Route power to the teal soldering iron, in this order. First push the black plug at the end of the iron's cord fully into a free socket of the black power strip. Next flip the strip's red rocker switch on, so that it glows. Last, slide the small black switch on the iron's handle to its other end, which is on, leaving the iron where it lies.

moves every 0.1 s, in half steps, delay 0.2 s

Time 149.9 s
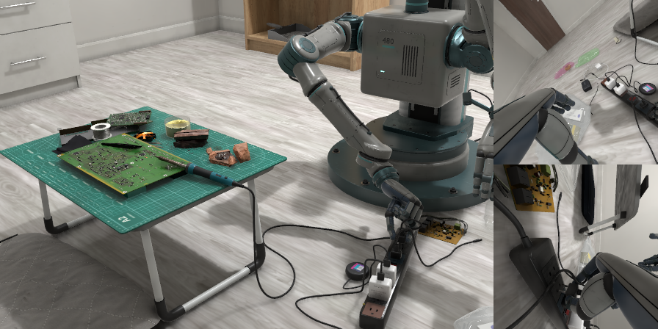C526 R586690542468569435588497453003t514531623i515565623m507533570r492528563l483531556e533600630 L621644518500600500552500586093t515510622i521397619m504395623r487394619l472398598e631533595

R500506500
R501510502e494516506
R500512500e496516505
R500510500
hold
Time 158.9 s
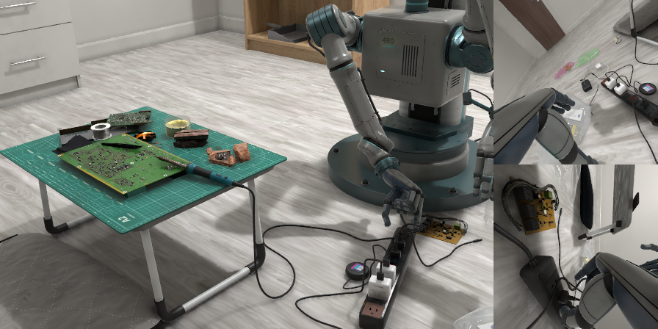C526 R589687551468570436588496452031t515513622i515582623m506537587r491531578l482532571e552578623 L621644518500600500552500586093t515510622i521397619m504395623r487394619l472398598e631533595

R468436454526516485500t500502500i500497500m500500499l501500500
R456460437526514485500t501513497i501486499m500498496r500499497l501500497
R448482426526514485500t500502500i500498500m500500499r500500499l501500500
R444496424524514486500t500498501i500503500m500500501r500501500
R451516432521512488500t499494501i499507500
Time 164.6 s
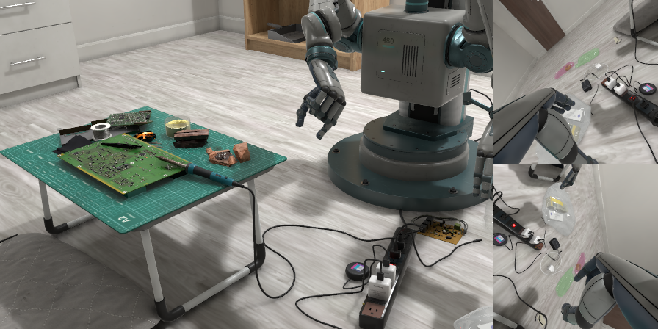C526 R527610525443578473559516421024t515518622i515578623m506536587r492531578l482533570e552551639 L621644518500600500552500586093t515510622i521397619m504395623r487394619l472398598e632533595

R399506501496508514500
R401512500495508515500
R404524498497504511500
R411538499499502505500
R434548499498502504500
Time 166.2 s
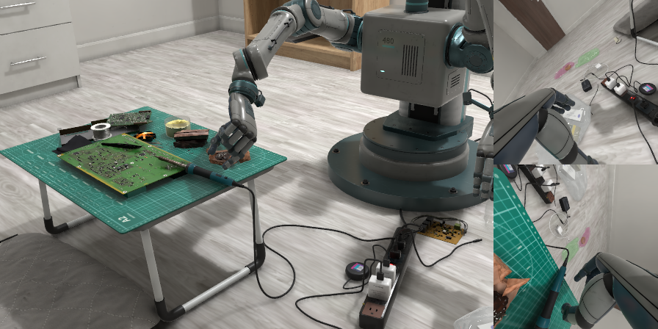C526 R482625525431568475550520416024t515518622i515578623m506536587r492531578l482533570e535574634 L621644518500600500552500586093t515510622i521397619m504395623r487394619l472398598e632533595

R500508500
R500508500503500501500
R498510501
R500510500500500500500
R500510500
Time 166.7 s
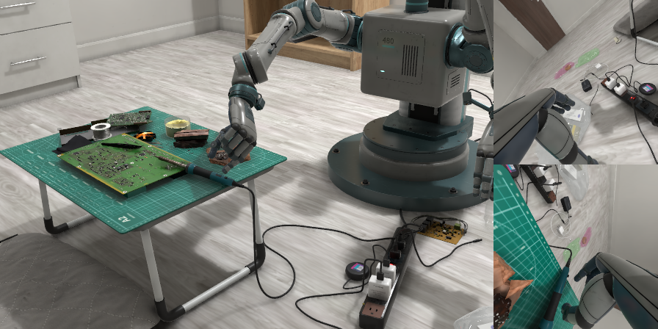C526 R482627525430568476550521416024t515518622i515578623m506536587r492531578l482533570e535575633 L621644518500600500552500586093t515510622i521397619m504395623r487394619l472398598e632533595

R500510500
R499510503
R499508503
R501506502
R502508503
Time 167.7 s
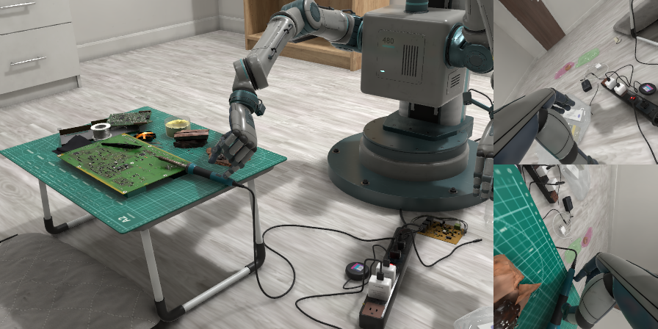C526 R482630526430568475550521416024t515518622i514578623m506536587r492531578l482533570e535575633 L621644518500600500552500586093t515510622i521397619m504395623r487394619l472398598e632533595

hold
hold
hold
Ri501499501
hold
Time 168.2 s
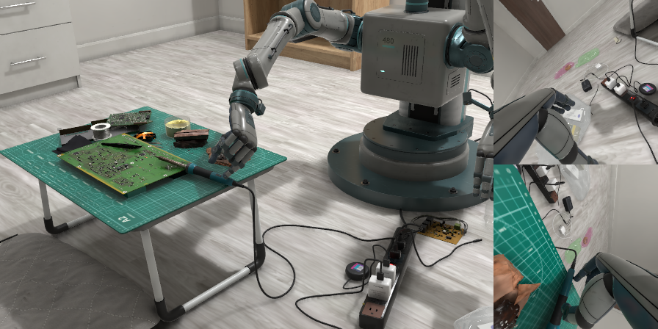C526 R482630526431568475550521416024t515518622i515578623m506536587r492531578l482533570e535575633 L621644518500600500552500586093t515510622i521397619m504395623r487394619l472398598e632533595

R500504500
R499504503
R498502504
R493502504
R493502504
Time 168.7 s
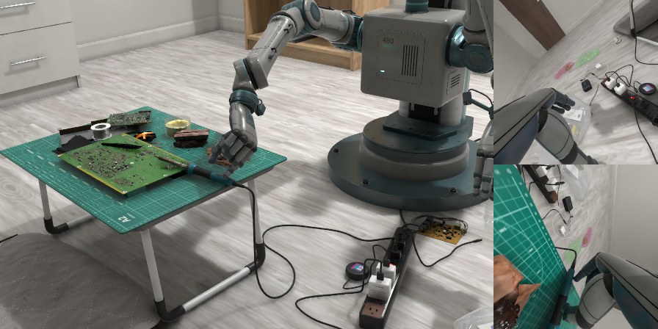C526 R482630526431568475550521416024t515518622i515578623m506536587r492531578l482533570e535575633 L621644518500600500552500586093t515510622i521397619m504395623r487394619l472398598e632533595

R494502506
R496502505
Ri500499499
R498502501i500498499
R498494497
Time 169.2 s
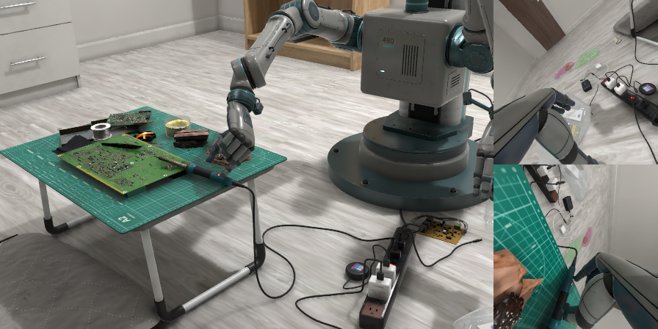C526 R480630527431568475550521416024t515518622i515578623m506536587r492531578l482533570e534575634 L621644518500600500552500586093t515510622i521397619m504395623r487394619l472398598e632533595

R496484493i501498499
R495470487
R495464484i500501500
R496476489
hold
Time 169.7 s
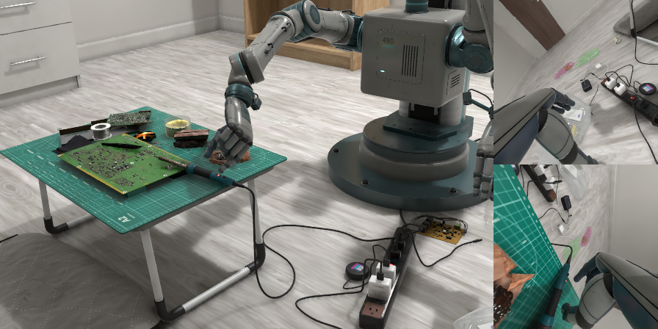C526 R480626525431568475550521416023t515518622i516576622m506536587r492531578l482533570e535577633 L621644518500600500552500586093t515510622i521397619m504395623r487394619l472398598e632533595

hold
hold
R505478509t500488500i499512500
R512456521t500487500i499513499
R522440538i500510499
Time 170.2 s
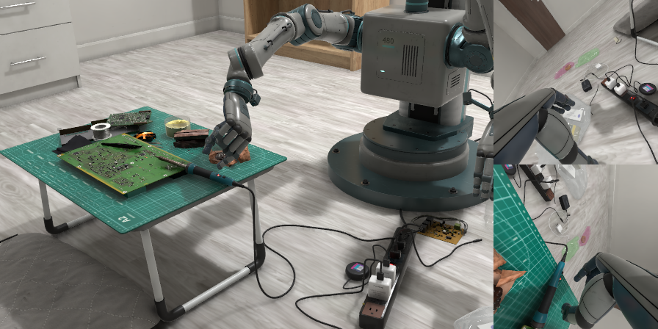C526 R479624524431568476550521416024t515517622i515578622m506536587r492531578l482533570e536579631 L621644518500600500552500586093t515510622i521397619m504395623r487394619l472398598e632533595

R531444554
R537448564
R539456567
R535468560
R528476548
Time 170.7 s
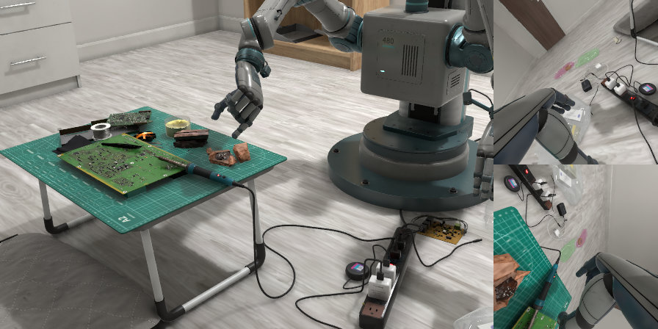C526 R487609537430567475550521416043t515505622i515590622m506536587r492531578l482533570e537556644 L621644518500600500552500586093t515510622i521397619m504395623r487394619l472398598e632533595

R520484535
R514488524
R508494514
hold
hold
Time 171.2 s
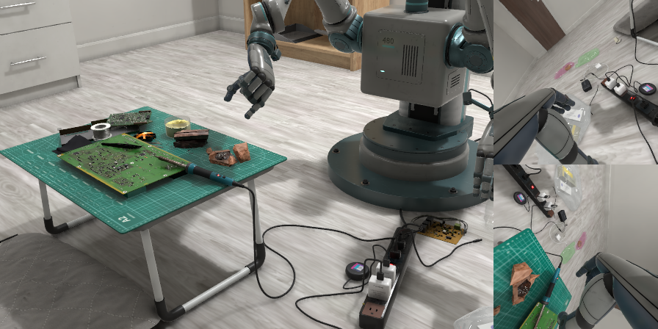C526 R493604547430567475550521416043t515505622i515590622m506536587r492531578l482533570e541544656 L621644518500600500552500586093t515510622i521397619m504395623r487394619l472398598e632533595

hold
hold
hold
hold
hold
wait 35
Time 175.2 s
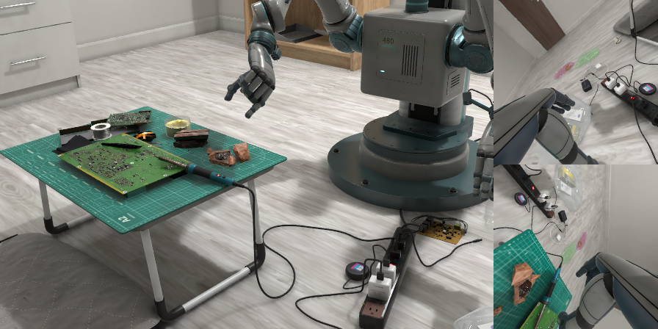C526 R493604548430568475550521416043t515505622i515590622m506536587r492531578l482533570e542543656 L621644518500600500552500586093t515510622i521397619m504395623r487394619l472398598e632533595

hold
hold
hold
hold
hold
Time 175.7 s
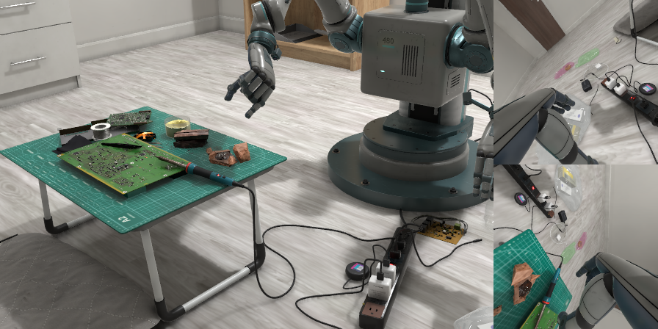C526 R493604548430568475550521416043t515505622i515590622m506536587r492531578l482533570e542543656 L621644518500600500552500586093t515510622i521397619m504395623r487394619l472398598e632533595

hold
hold
hold
hold
hold
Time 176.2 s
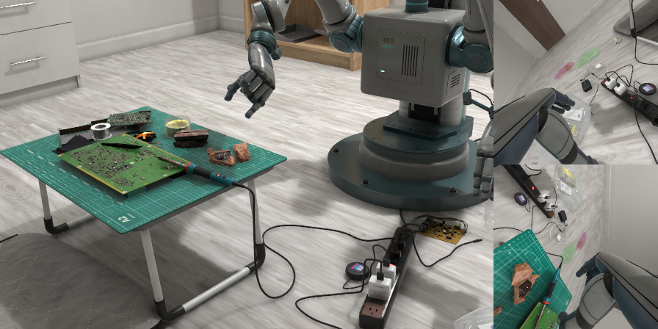C526 R493604548430568475550521416043t515505622i515590622m506536587r492531578l482533570e542543656 L621644518500600500552500586093t515510622i521397619m504395623r487394619l472398598e632533595

done
